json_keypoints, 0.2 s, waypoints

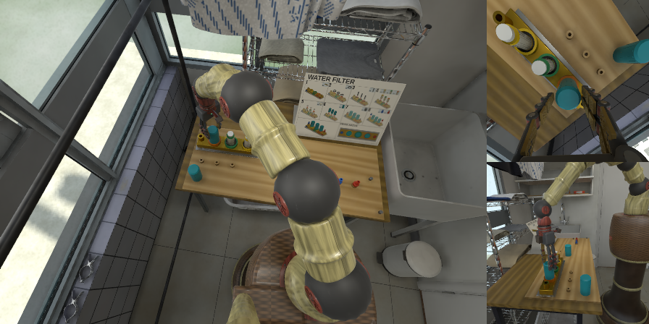R 659 374 147, 0 0 -100, -69 73 0, 62. Base. Camera 44 201 1069, 44 2 -90, 5 -100 0
{"arm": {"points": [658.3, 373.8, 266.6, 686.7, 344.5, 146.6, 630.6, 404.0, 146.7]}, "base": [0.0, 0.0, 0.000]}

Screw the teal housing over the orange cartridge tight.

{"arm": {"points": [657.7, 373.9, 266.0, 695.8, 359.6, 145.9, 619.5, 388.9, 146.1]}, "base": [0.1, 0.1, 0.000]}
